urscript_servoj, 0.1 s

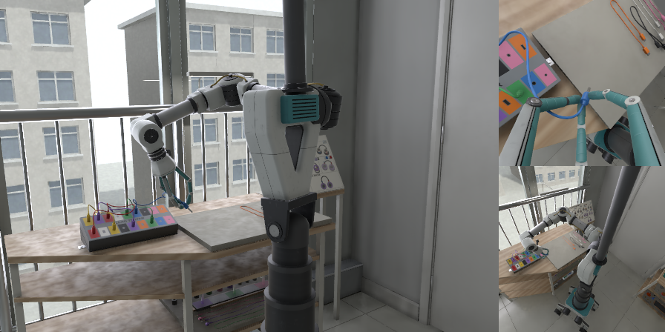R joints 103 8 -115 84 -85 93 66, 494 -35 133, 0 -44 -90, -99 -10 5, 10, tips 0 -7 198, 17 10 200, -7 3 199. Torso joints 345. Base. Camera -628 870 533, 65 -74 -18, -75 -66 -1
servoj([1.7958, 0.1464, -2.0055, 1.4669, -1.4813, 1.6218, 1.1536])
rq_move(240)
set_thumb([0.000, -0.007, 0.198])
set_index([0.017, 0.010, 0.200])
set_middle([-0.007, 0.003, 0.199])
set_torso([0.345])
set_base([0.000, 0.000, 0.0000])

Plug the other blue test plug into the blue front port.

servoj([1.8466, 0.2659, -1.9485, 1.6076, -1.5374, 1.4994, 1.2442])
rq_move(255)
set_thumb([0.000, 0.001, 0.195])
set_index([0.004, 0.002, 0.195])
set_middle([0.004, -0.003, 0.195])
set_base([0.000, 0.000, -0.0002])
